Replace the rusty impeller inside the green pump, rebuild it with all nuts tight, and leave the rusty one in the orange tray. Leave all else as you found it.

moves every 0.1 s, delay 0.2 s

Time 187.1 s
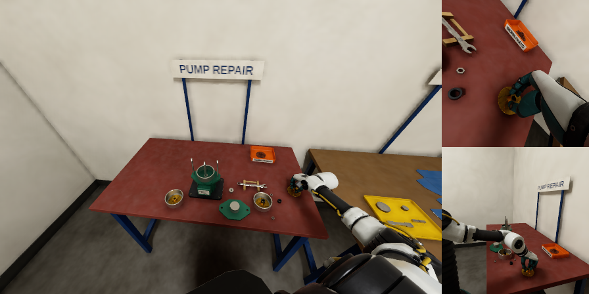C538 R603675371500600500486500599014t515533624i524561625m507563625r490541557l478540552e601601270

R468466511t501517495i498493498r499501499
R456465515t502519493i498492497m499491496
R451465518i498491497m500490496
R450465518
R450466519500499500500
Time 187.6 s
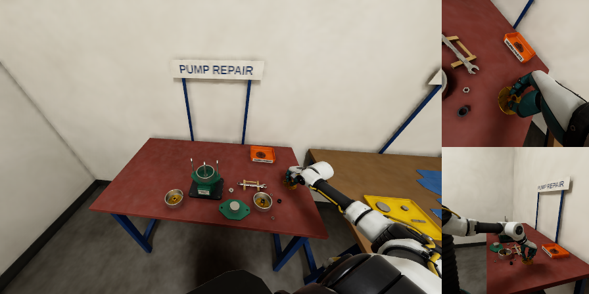C538 R590661376500600500486500599013t515534624i523561625m506563625r490542556l478541551e601600273

R450465518
R450465518
R451465518
R450465519500499500500
R450465518
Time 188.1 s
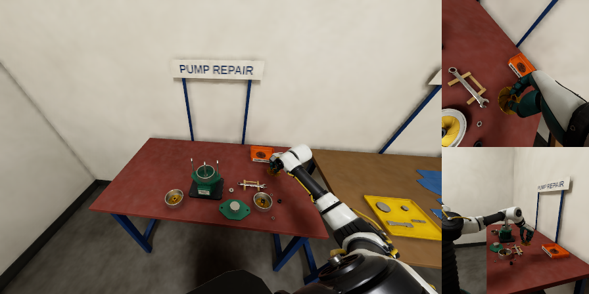C538 R567645385500600500485500599013t515534624i523561625m506563625r489542556l478541551e583611284

R450466518
R450466517
R451465518
R451465517500499500500
R452465517
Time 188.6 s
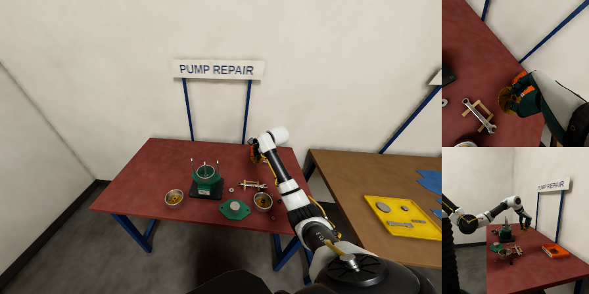C538 R543629394500600499484501599013t515534624i523561625m506563625r489542556l478541551e555614300

R456468515
R461472513
R468477510
R475481508501500500500t501518494
R483486505
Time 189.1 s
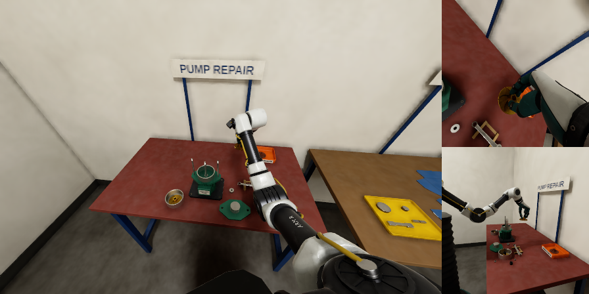C538 R522615402500600499483501599013t515534624i523561625m506563625r489542556l478541551e533604310

hold
R497496499
hold
hold
hold
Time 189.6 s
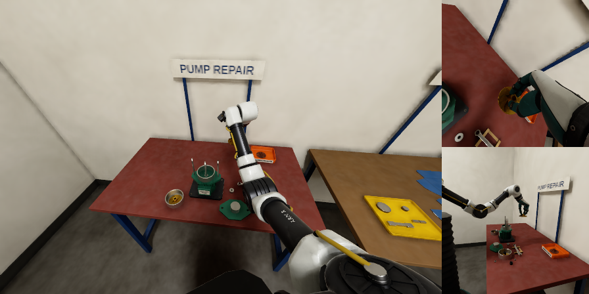C538 R517611404500600500483500599013t515534624i523561625m506563625r489542556l478541551e529601312

hold
R500498498
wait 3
B500501500
B496506503
B490516509
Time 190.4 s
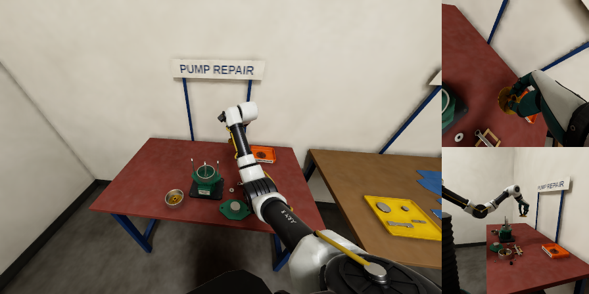C538 R517611404500600500483500599013t515534624i523561625m506563625r489542556l478541551e529602312

B484528515
B479537519
B476542522
B475542523
R502499500 B477539521
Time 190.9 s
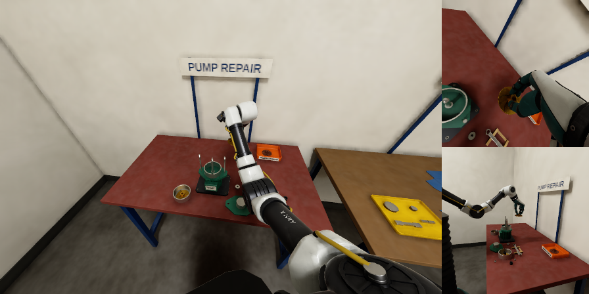C539 R516611403500600500483500599013t515534624i523561625m506563625r489542556l478541551e525602308

B481532517
B487522512
B494510506
hold
hold
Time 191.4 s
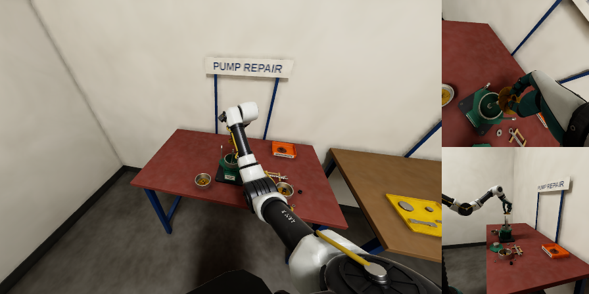C538 R518611405500600500483500599013t515534624i523561625m506563625r489542556l478541551e531602313

hold
hold
Rt500518493m499489495
hold
hold
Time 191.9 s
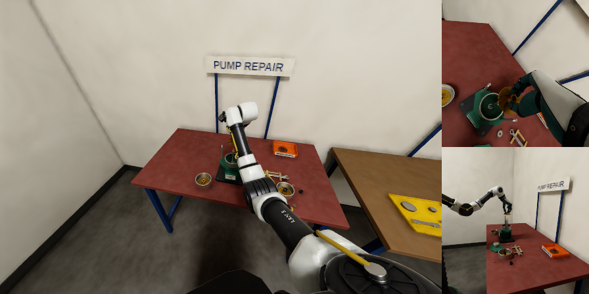C539 R517611404500600500483500599013t515534624i523561625m506563625r489542556l478541551e529602311

hold
hold
hold
R499503497
R498508496
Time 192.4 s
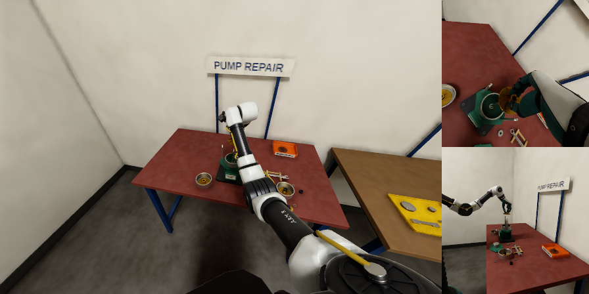C538 R517611404500600500483500599013t514534624i523560625m505563625r489542556l478541551e529602312

R499510496
R499507498
hold
hold
hold
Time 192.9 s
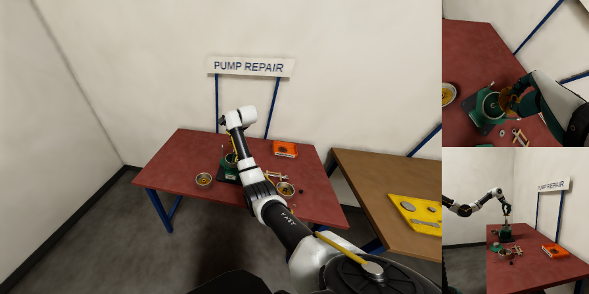C538 R517615404500600500483500599013t514534624i523560625m505563625r489542556l478541551e530604310

hold
R499503497503500500500
R498508496505500500500
R498513496
R498511498
R499511499
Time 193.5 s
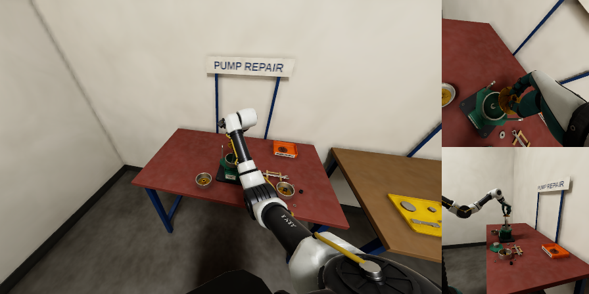C538 R516618403500600504483496598013t514534623i523560625m505563625r489542556l478541551e530608307

R499509499
R500508498
R500508498
R500508498
R499508499
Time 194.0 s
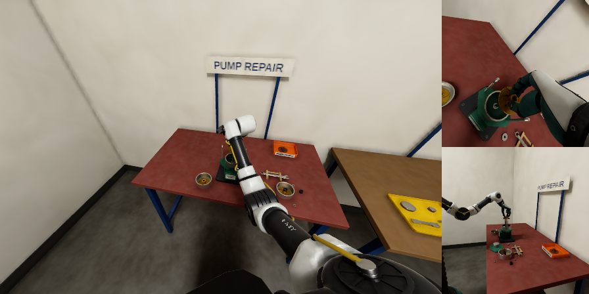C538 R516624403500600504483496598013t514534623i523560625m505563625r489542556l478541551e531610306

R499511499
R499516498
R500522498
R500526498
R500528498
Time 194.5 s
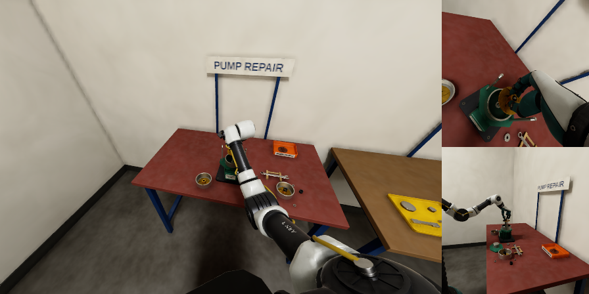C538 R516631403500600504483496598013t514534623i523560625m505563625r489542556l478541551e531612303

R499528498501500499500
R499525499
R499521499
R500515499
R499509498
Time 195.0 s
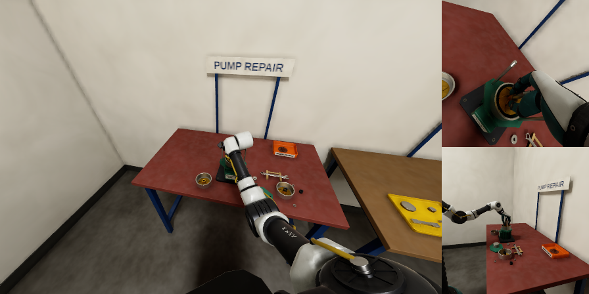C538 R516645404501600504483496598013t514534623i523560625m505563625r489542556l478541551e531615300

R499503498
hold
hold
R500500498t501514495i499494498m500491496
Rt500505499i500498500m500497499
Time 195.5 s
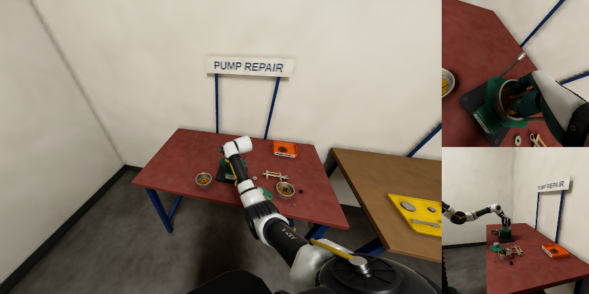C538 R516649404501600504483496598013t514534623i523560625m505563625r489542556l478541551e531616300

Rt500499500i500501500m500501500
Rt500497500i500503500m500503500
hold
hold
hold
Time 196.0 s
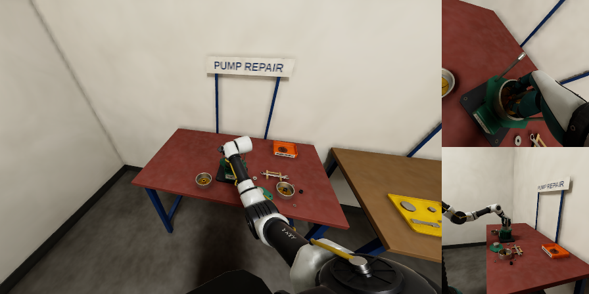C538 R516649404501600504483496598018t514532624i524563625m505565625r489542556l478541551e531616300

Rm500498500
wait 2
R499484498i500499500
R499468498
R499450498
R500445498t500499500i500501500m501500500r500498503l500499503
R502441498t501498500i500502500r500498506
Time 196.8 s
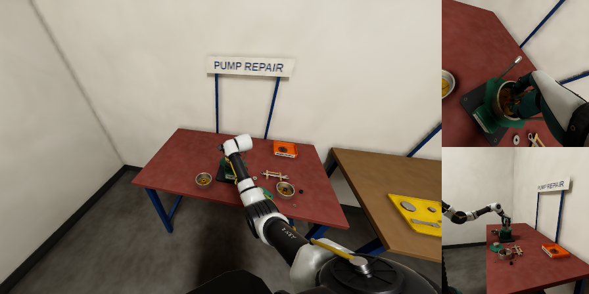C538 R516641404501600505483496598018t514531623i524563625m505564625r489542556l478541551e531614301

R506441497t501498501m501501500r501498506l501497504
R521450492499500500500r500500503l501499504
R537462486r500500502
R550478482r500500502l500501503
R553490480i500501500l500500502
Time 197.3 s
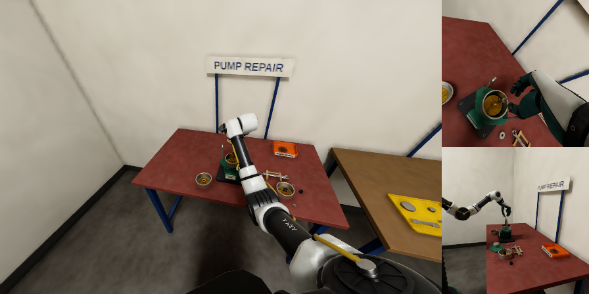C538 R522616402501600504483496598021t515529624i524565625m506565625r490540562l479539556e537608307

R552505480r500500502
R550517481499500500500r500500502l501500501
R547527482
R545531483
R544533484499500501500
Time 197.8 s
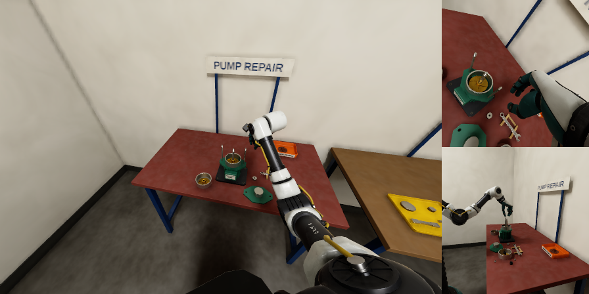C538 R546617393501600504483497598022t515529624i524565625m506565625r490540565l479539559e566611299

R544533484
R544533484499500500500
R544533483
R544534484499500500500
R544534484
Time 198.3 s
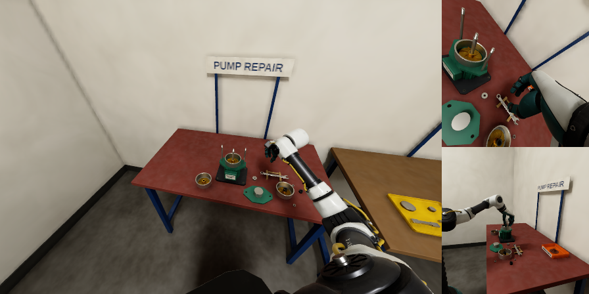C538 R568634386500600502483498599022t515529624i524566625m506565625r490540566l479540559e592604283

R543534484
R544533484
R544533484499500500500
R544533484
R540531485
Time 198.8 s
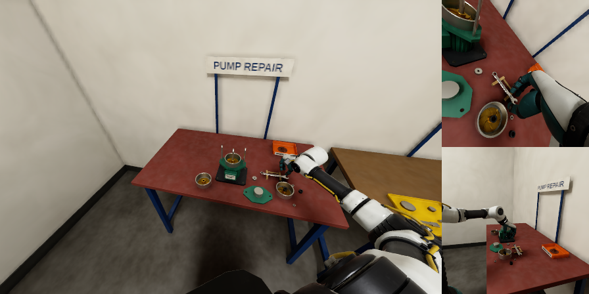C538 R589651378500600501483499599022t515529624i524566625m506565625r490540566l479540559e605592274

R537529486
R531524488
R525520490
R518514492
R513509494
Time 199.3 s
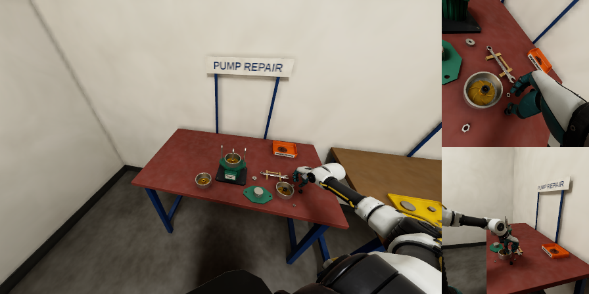C538 R608666372500600500483499599022t515529624i524566625m506565625r490540566l479540559e606592272

R506503497
R501500498
hold
hold
hold
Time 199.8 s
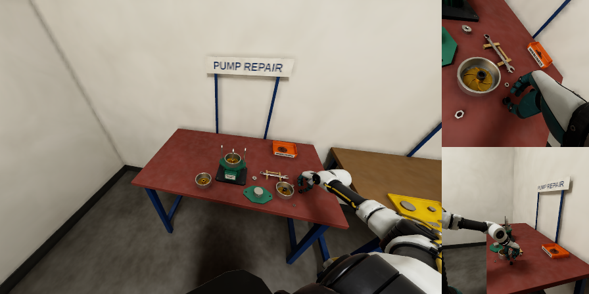C538 R613670370500600500483500599022t515529624i524566625m506565625r490540566l479540559e606593272

hold
hold
R498498500
hold
hold
R499498499
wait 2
R499505499
R500512499
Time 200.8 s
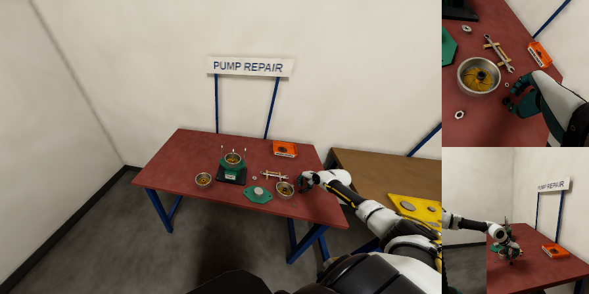C538 R613670371500600500483500599022t515529624i524566625m506565625r490540566l479540559e605593272

R499517499
R499515500
R498512500
R498508499
R498504499
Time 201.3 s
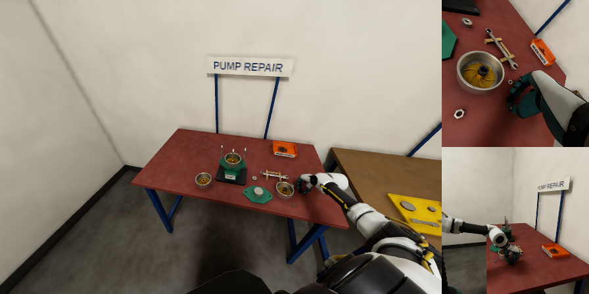C538 R613677371500600500483500599022t515529624i524566625m506565625r490540566l479540559e600600273

R499500499
hold
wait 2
Rt500505500i500496500m500496500
hold
Rt500505500m500496500
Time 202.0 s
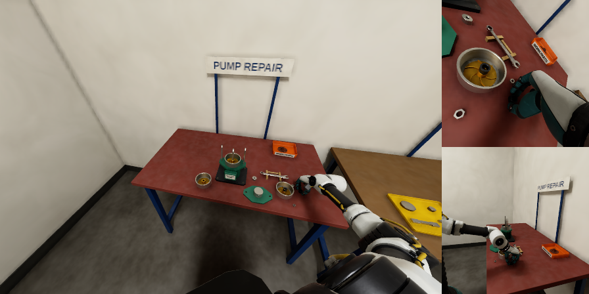C538 R613679371500600500483500599022t515529624i524565625m506565625r490540566l479540559e599601274

Rt500500499i500496500m500501500
Ri500496500m500501500
Rt501508498i500498500m500497499
Rt502515496i499497498m500493497r500500497l500500498
Rt501513497m500494498
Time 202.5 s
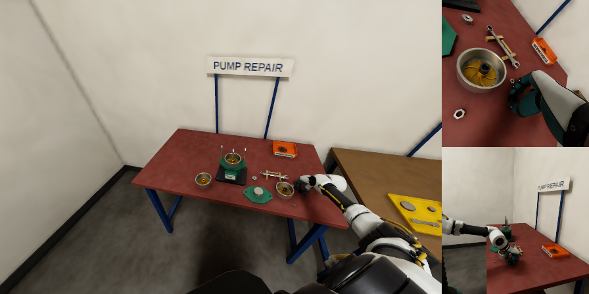C538 R613679371500600500483500599017t515530624i524561625m506563625r490540566l479540559e599601274

Rt501512497i499495498m500494498r500500497l501500497
Rr500500497
Rl501500498
Ri499494498r500500497l500500498
Rm499493497r500500497l500500498
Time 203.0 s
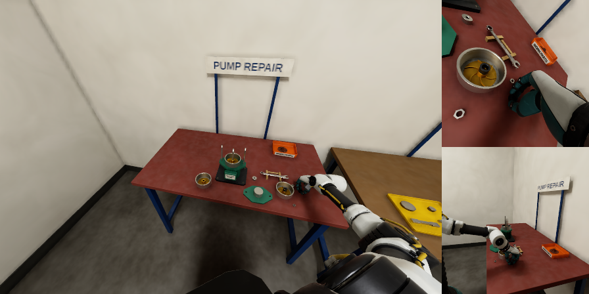C538 R613679371500600500483500599013t515534624i524562625m506562625r490540562l479540556e599601274

hold
Rr500501497l500501498
R499496499
R499493499
R499490499t501512496r500501499l500501499
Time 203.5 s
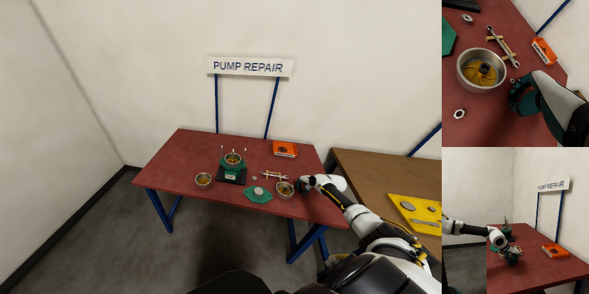C538 R613679371500600500483500599013t515534624i524561625m506562625r490540558l479540553e599601274

R497484500
R492476501
R482468505r499501499l500501499
R468464509
R457463513
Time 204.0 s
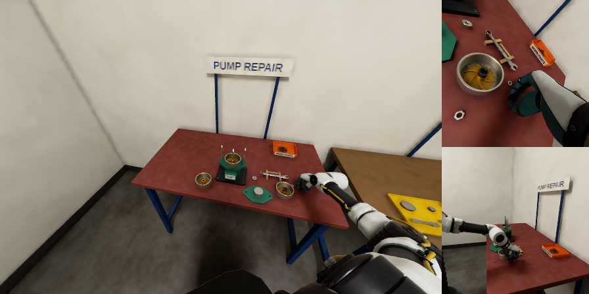C538 R611672371500600501483499599013t515534624i524561625m506562625r490541557l478541552e604595272

R452463516r500501500
R450464517t501514495i499493498m500493497
R449463517t501516495i498492498m500492497
R451463516t500511497i499494499m500494498
R451462516
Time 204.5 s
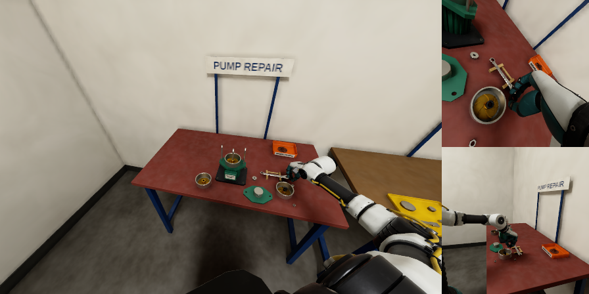C538 R591655378500600500483500599013t515534624i524561625m506562625r490543556l478542551e602597275

R450463516i499494498
R451464516
R450464516t501512496
R450463517i499495498
R450463516
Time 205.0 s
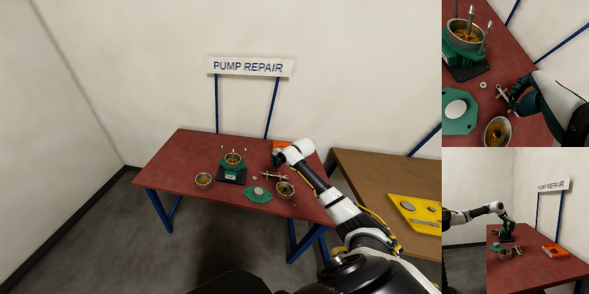C538 R568638386500600500483500599013t515533624i524561625m506562625r490543556l478542551e585608287

R451463516
R450466516
R448470517
R446477517
R447484517
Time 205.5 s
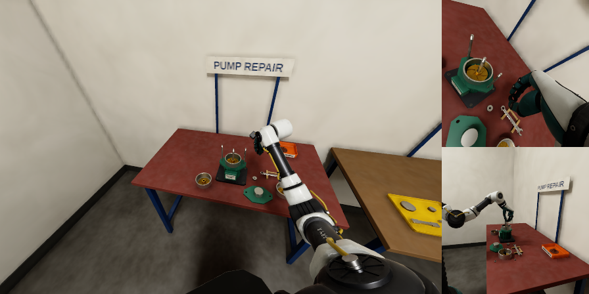C538 R544621395500600500483500598013t515534624i524561625m506562625r490543556l478542551e556611303

R452492515
R460497512
R469500509
R477500507
R485500504
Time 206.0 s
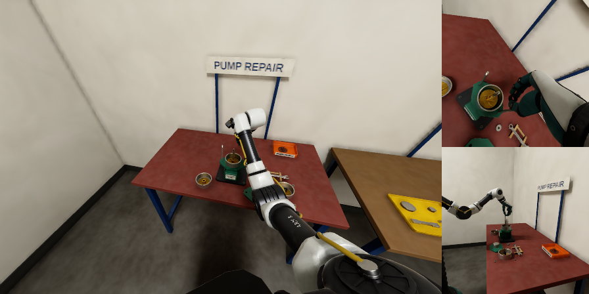C538 R522617403500600500483500598013t515534624i524561625m506562625r490543556l478542551e533605309

hold
hold
hold
hold
hold
R500498498
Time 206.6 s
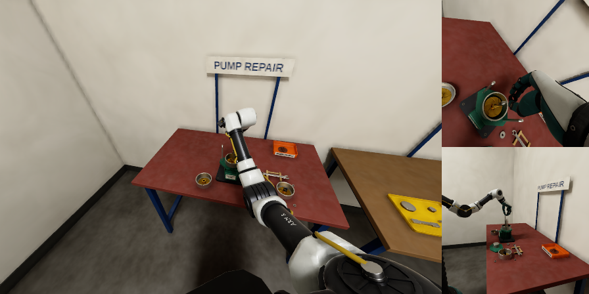C538 R517617405500600500483500598013t515534624i524561625m506562625r490543556l478542551e530604310

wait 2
R500503497502500500500
R500508495503500500500
R500513495
R499512497
R499512498
R499509499
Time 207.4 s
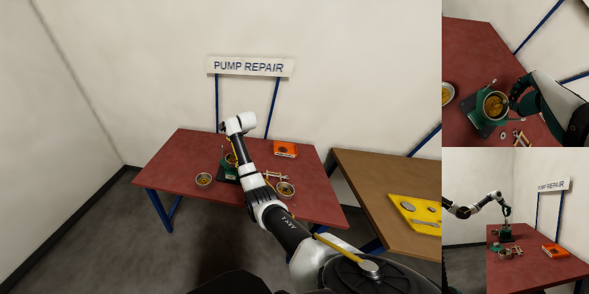C538 R517621404500600503483497598013t515534624i524561625m506562625r490543556l478542551e531608307

R499508499
R499508499
R500509498501500500500
R500509498
R500512498t501511497i499494498m501493497
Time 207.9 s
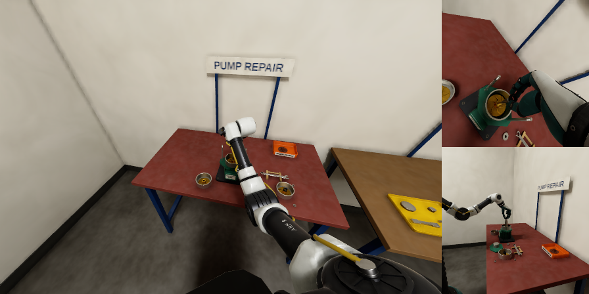C538 R517627404500600503483497598013t515534624i524561625m506562625r490543556l478542551e531610306

R499516499
R499523499
R499527499
R500526498
R500524498
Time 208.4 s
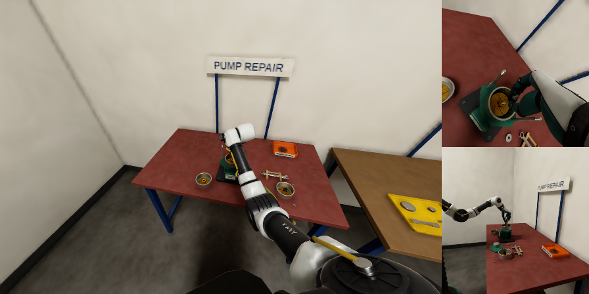C538 R517636404500600503483497598013t515533624i524561625m507562625r490543556l478542551e532613303

R500517498t502513496m499493497
R499511498
R499504499
hold
hold
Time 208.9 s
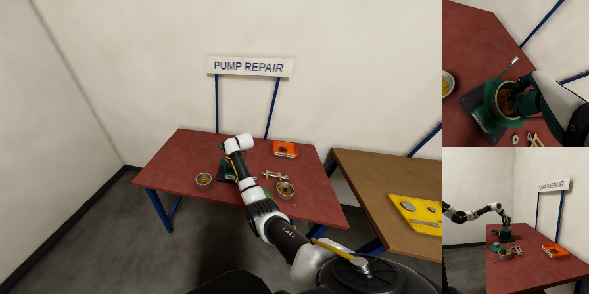C538 R517645404500600503483497598013t515533624i524561625m506562625r490543556l478542551e532615301

hold
Rt501507498i499497499m500496498
Rt500499500i500499500m500499500
Rt500498500i500502500m500502500
R500499498t500497500i500504500m500504500
hold
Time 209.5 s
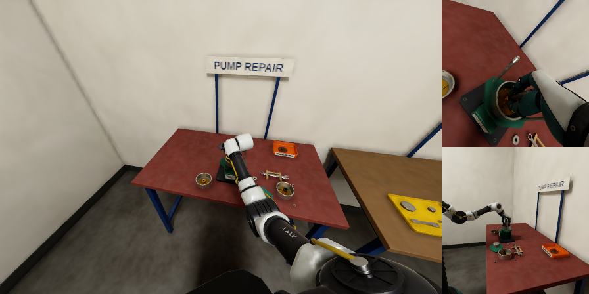C538 R517646404500600503483497598016t515531625i524562625m506562625r490543556l478542551e532615301

hold
Rt500498500i500500501r500500503l501498502
Rr500499504l500499502
Ri500500501r500497505l500499504
Ri500501500r500498506l500499503
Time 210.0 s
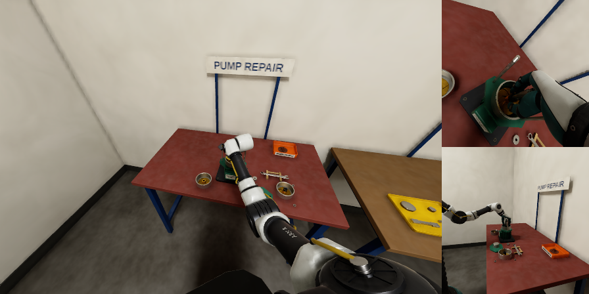C538 R517646404500600503483497598022t515529624i524565626m506566625r490542558l478541552e532615301

Rr500500504l501497504
Rr500501503l501498503
Rr500500502l501499504
R499495499t500494500i500506500m500506501
R499483499t500482500i500517500m500518501r500499501
R499467499t500471500i500528500m500528500r500500501
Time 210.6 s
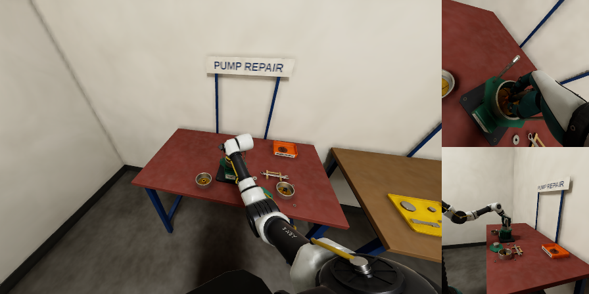C538 R517646404500600503483497598023t515528624i524566626m506566625r490541565l479538558e532615301

R499452499t500465499i500534499m500534500
R500444498
R505441496m500513499
R512442493
R524450487
